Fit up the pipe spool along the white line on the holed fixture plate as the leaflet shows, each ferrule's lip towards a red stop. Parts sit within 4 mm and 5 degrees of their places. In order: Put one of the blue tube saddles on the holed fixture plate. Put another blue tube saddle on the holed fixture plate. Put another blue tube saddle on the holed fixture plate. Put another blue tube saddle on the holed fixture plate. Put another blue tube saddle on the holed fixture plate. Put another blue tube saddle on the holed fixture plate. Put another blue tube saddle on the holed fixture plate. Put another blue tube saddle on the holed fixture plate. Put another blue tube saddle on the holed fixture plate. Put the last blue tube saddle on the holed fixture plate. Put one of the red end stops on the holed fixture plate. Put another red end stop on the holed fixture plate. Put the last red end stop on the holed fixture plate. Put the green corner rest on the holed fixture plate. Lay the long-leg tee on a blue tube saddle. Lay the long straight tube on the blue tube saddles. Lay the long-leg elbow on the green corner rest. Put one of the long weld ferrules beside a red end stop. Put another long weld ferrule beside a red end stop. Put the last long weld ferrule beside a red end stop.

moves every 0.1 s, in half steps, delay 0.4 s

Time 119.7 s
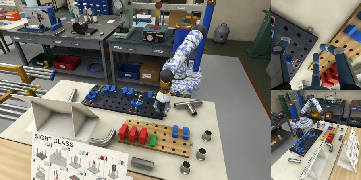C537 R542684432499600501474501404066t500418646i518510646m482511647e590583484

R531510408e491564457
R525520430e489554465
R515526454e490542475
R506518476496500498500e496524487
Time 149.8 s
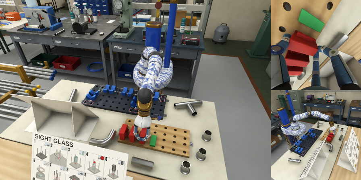C537 R506688388496597477474477406048t500421646i507505647m493504647e529617480

R499466502e502496501
R502486501
hold
hold
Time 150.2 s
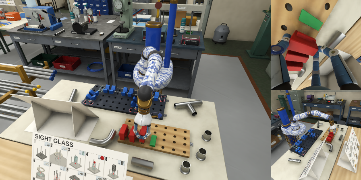C537 R506681388496597476474476406048t500420646i507505647m493504647e529615481

R510490521
R521484547
R533482571
R537486586
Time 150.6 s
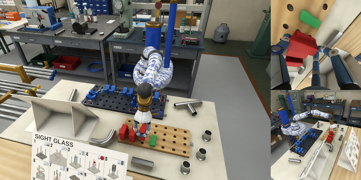C537 R506680388496597476474476406048t500420646i507505647m493504647e529615481

R542490594
R544492597504500500500
R544494597
R544494597e536442570
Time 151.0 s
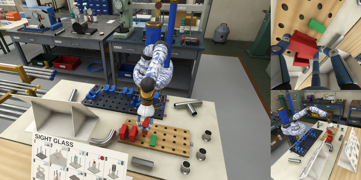C537 R512677401496597476474475407048t500420646i507505647m493504647e540598491

R544496597e532448573
R545498595504498500500
R544498594
R544498594
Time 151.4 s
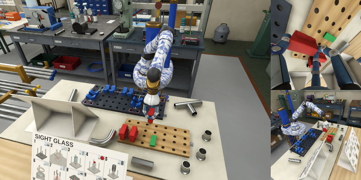C537 R522676421496597476474476406048t500420646i507505647m493504647e549583507

R545500595
R544502594
R544502594e497470575
R545504595
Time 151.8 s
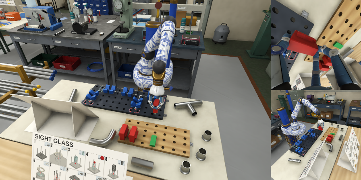C537 R531676442496597477476477406048t500420646i507505647m493504647e551573523

R544508594
R540514588504500500500
R531522566
R521526542
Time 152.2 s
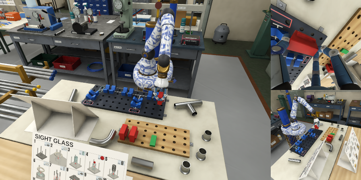C537 R541677462496597477476477406048t500420646i507505647m493504647e550565540

R510518521
hold
hold
hold
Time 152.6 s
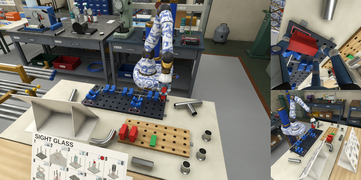C537 R547682476495598478476478406048t500420646i507505647m493504647e548563548

hold
R496498500503500499500
R493500501
R494502499
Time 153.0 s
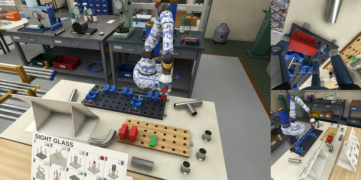C537 R548683477495598479476478405048t500420646i507505647m493504647e548563548

R497506501
R500510500502500501500
R500512500
R500514500
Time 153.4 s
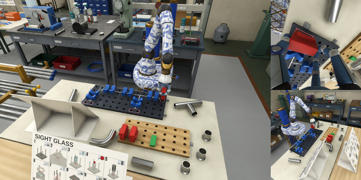C537 R547683477496598480476479405048t500420646i507505647m493504647e548563547

R499514502
R499514502
R500510500
R500506500
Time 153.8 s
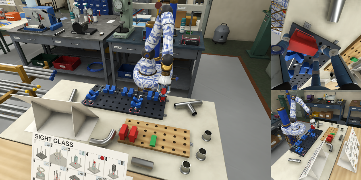C537 R547686477495598480476480405048t500420646i507505647m493504647e550564545

hold
hold
hold
Rt500500501i508505500m492505500
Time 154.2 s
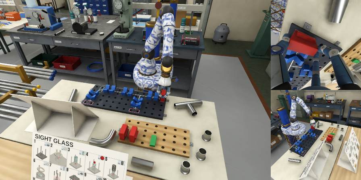C537 R547688477495598480476480405048t500420646i507505647m493504647e551565543

Rt500500502i508504500
Rt500502503i508504500m492504500
Rt500501502i509503499m491503499
Rt500496499i508503500m494502500
Rt500493497i503501501m498501501
Rt500492495i499500501
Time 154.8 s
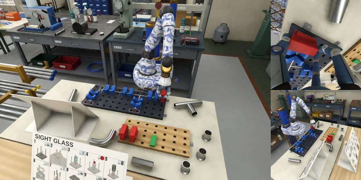C537 R547688478495598481476480405059t500418647i513508646m487508647e551565543

Rt500494495
Rt500503500m501500500
Rt500508503m500500499
Rt500508504
